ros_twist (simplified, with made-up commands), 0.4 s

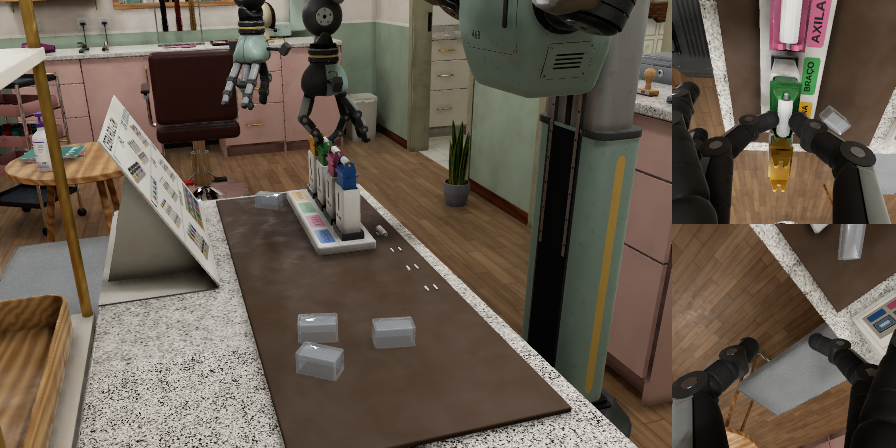R 564 -298 980, 1 0 -100, 59 81 1, 45, tips 0 -32 145, 23 99 132, 0 30 147, -23 103 129. L 460 -61 938, 1 1 -100, 100 -3 0, 7, tips 0 13 144, 23 -78 145, 0 -12 146, -23 -80 144. Base. Camera 757 1137 1231, -24 -90 -37, -96 26 -3

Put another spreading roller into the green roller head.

right_twist: {linear: {x: 0.000, y: 0.000, z: 0.000}, angular: {x: 0.00, y: 0.00, z: 0.00}}
right_gripper: {position: 0.045}
right_thumb: {thumb_x: 0.000, thumb_y: 0.000, thumb_z: 0.000}
right_index: {index_x: 0.000, index_y: 0.000, index_z: 0.000}
right_middle: {middle_x: 0.000, middle_y: 0.000, middle_z: 0.000}
right_ring: {ring_x: 0.000, ring_y: 0.000, ring_z: 0.000}
left_twist: {linear: {x: 0.000, y: 0.000, z: 0.000}, angular: {x: 0.00, y: 0.00, z: 0.00}}
left_gripper: {position: 0.024}
left_thumb: {thumb_x: 0.000, thumb_y: 0.026, thumb_z: 0.001}
left_index: {index_x: 0.000, index_y: -0.028, index_z: -0.015}
left_middle: {middle_x: 0.000, middle_y: -0.029, middle_z: 0.001}
left_ring: {ring_x: 0.000, ring_y: -0.027, ring_z: -0.015}
cmd_vel: {linear: {x: 0.000, y: 0.000}, angular: {z: 0.000}}
